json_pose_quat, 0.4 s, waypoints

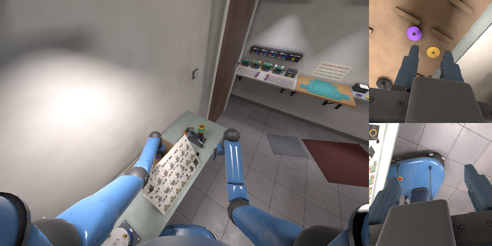R 508 -225 233, 0 0 -100, 0 -100 0, 94. L 607 200 83, 0 0 -100, -26 -97 0, 34. Base. Camera 111 1 962, 69 2 -73, 2 -100 0
{"right": {"position": [0.508, -0.225, 0.233], "rotation": [0.000, -1.000, 0.000, 0.001], "gripper": 0.094}, "left": {"position": [0.607, 0.200, 0.083], "rotation": [0.002, -0.991, 0.131, 0.001], "gripper": 0.034}, "base": [0.000, 0.000, 0.000]}

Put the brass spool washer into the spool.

{"right": {"position": [0.508, -0.224, 0.233]}, "left": {"position": [0.574, 0.197, 0.041], "rotation": [0.002, -0.991, 0.131, 0.000]}}
